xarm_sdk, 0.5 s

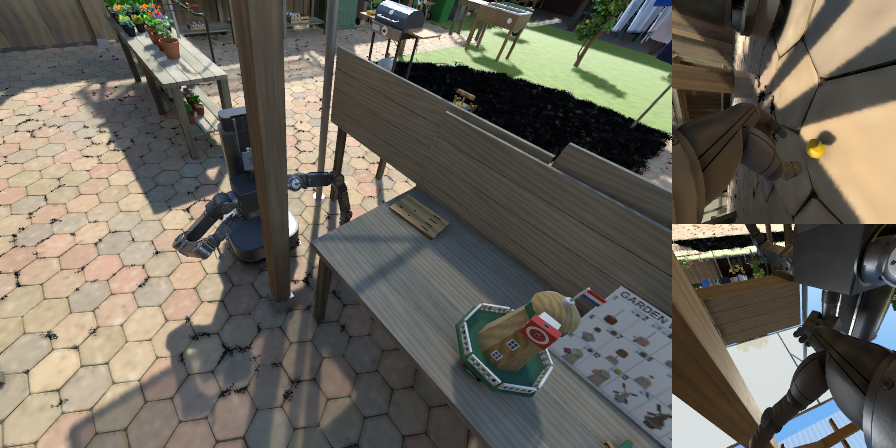R 358 -222 650, 51 53 68, -71 70 -2, 81, tips 13 -31 89, 18 110 90, 3 111 91, -10 111 88, -26 106 69. L 289 487 70, 53 7 -85, -6 100 5, 24, tips 12 -14 104, 13 -65 105, 5 -37 62, -8 -34 55, -18 -33 50. Base. Camera 1294 -381 1675, -53 42 -73, 53 84 10
right.set_servo_cartesian([358.3, -221.7, 649.7, -1.7, 47.1, 44.0])
right.set_gripper_position(850)
right.move_thumb(12.9, -31.2, 88.9)
right.move_index(17.6, 110.0, 89.6)
right.move_middle(3.2, 110.5, 91.2)
right.move_ring(-10.1, 111.1, 87.7)
right.move_little(-26.0, 105.7, 69.1)
left.set_servo_cartesian([288.7, 486.6, 69.6, 176.8, 32.1, -178.5])
left.set_gripper_position(255)
left.move_thumb(12.4, -13.9, 104.5)
left.move_index(12.9, -64.8, 104.9)
left.move_middle(4.9, -36.7, 62.1)
left.move_ring(-8.0, -33.6, 55.3)
left.move_little(-17.8, -32.6, 49.8)
base.move(0.0, 0.0, 0.0)

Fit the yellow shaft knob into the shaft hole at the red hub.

right.set_servo_cartesian([358.2, -222.0, 649.7, -1.6, 46.9, 44.1])
left.set_servo_cartesian([288.0, 487.5, 56.3, 180.0, 30.0, -178.2])
left.set_gripper_position(253)
left.move_thumb(12.5, -13.7, 104.5)
left.move_middle(4.7, -36.9, 62.2)
left.move_ring(-8.2, -33.6, 55.6)
left.move_little(-17.3, -32.4, 49.8)
base.move(0.1, 0.0, 0.0)
